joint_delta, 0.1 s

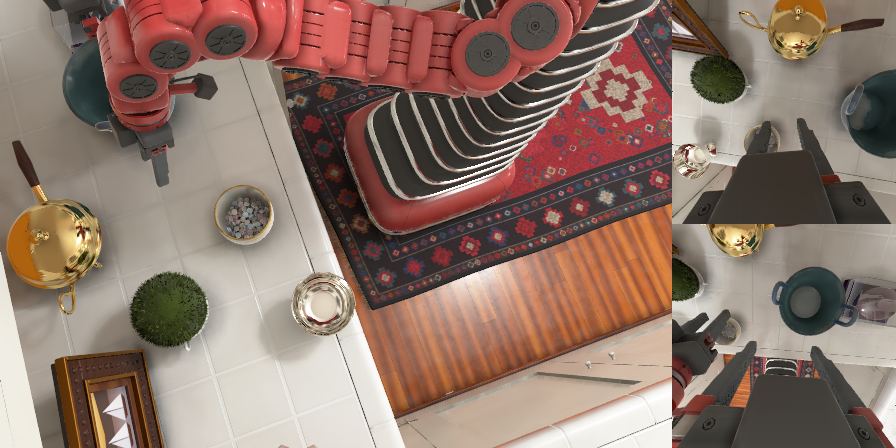R joints -31 37 7 1 -6 -37 15, 682 33 315, 0 0 -100, 0 -100 0, 80. L joints 44 22 -36 12 -38 -38 16, 701 183 219, 24 11 -96, 22 -97 -5, 38. Torso joints 832. Camera 547 523 963, -9 -22 -97, -94 34 1

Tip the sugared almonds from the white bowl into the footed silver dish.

R501500500500500500500500 L436467501530369502443500
